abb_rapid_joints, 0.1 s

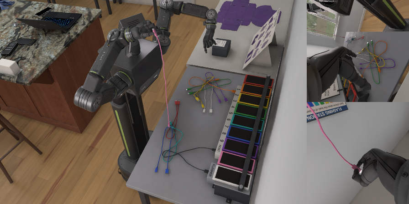R joints 149 56 -70 127 62 -68 -34, 333 -151 714, 86 -28 43, 31 95 -1, 1, tips 15 29 91, 16 46 91, 6 38 53, -9 36 46, -19 35 42. L joints 64 124 -70 111 143 -78 -124, 268 468 215, 41 -2 -91, 13 99 4, 61, tips 13 11 103, 13 -89 104, 5 -37 63, -8 -34 56, -18 -33 50. Torso joints 742. Base. Camera 984 -962 1370, -47 52 -71, 81 57 -11
T_ROB_R: MoveAbsJ [148.9,56.1,-70.1,126.7,61.7,-67.8,-33.8], vmax, fine, tool0;
T_ROB_R: g_MoveTo 0.9;
T_ROB_R: Set_thumb [14.9,28.5,91.1];
T_ROB_R: Set_index [15.6,46.1,91.2];
T_ROB_R: Set_middle [5.5,37.9,52.8];
T_ROB_R: Set_ring [-9.0,36.3,46.4];
T_ROB_R: Set_little [-18.9,34.9,42.3];
T_ROB_L: MoveAbsJ [64.3,123.8,-70.3,111.1,143.5,-77.8,-124.4], vmax, fine, tool0;
T_ROB_L: g_MoveTo 61.2;
T_ROB_L: Set_thumb [12.9,10.8,103.1];
T_ROB_L: Set_index [12.7,-89.0,103.6];
T_ROB_L: Set_middle [5.0,-36.9,63.0];
T_ROB_L: Set_ring [-8.3,-34.0,55.7];
T_ROB_L: Set_little [-17.9,-32.6,50.2];
Set_torso [741.5];
Set_base [0.0,0.0,0.0];

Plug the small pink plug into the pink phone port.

T_ROB_R: MoveAbsJ [151.7,53.7,-75.1,129.6,51.2,-75.9,-32.9], vmax, fine, tool0;
T_ROB_R: g_MoveTo 0.0;
T_ROB_R: Set_thumb [17.1,52.5,66.5];
T_ROB_R: Set_index [19.8,27.7,79.6];
T_ROB_R: Set_ring [-9.1,36.5,46.2];
T_ROB_R: Set_little [-18.6,34.8,42.3];
T_ROB_L: MoveAbsJ [64.3,123.8,-70.2,111.1,143.5,-77.8,-124.4], vmax, fine, tool0;
T_ROB_L: Set_thumb [12.9,11.0,103.5];
T_ROB_L: Set_index [12.3,-89.5,103.6];
T_ROB_L: Set_middle [4.9,-36.9,63.5];
T_ROB_L: Set_ring [-8.5,-34.2,56.0];
T_ROB_L: Set_little [-17.3,-32.6,50.4];
